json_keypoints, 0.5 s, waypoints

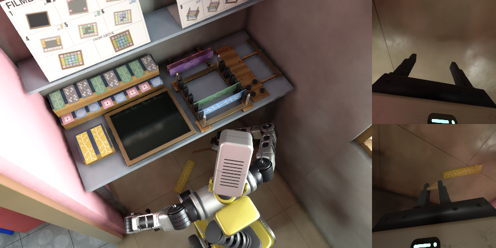R 410 -212 288, 12 10 -99, -63 78 0, 21. L 175 349 97, 0 0 -100, -14 -99 0, 85. Base. Camera -154 280 2049, 41 -21 -89, -47 -88 -1
{"right": {"points": [395.4, -224.5, 406.8, 423.0, -228.1, 288.3, 396.9, -196.1, 288.4]}, "left": {"points": [175.0, 349.4, 217.4, 167.3, 297.1, 97.5, 182.5, 401.0, 97.2]}, "base": [0.0, 0.0, 0.000]}

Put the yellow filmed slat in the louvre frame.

{"right": {"points": [395.1, -225.2, 406.6, 416.1, -220.4, 288.2, 403.5, -204.9, 288.2]}, "left": {"points": [175.3, 348.9, 217.3, 167.7, 296.6, 97.5, 182.8, 400.5, 97.1]}, "base": [-0.8, 0.0, -0.102]}
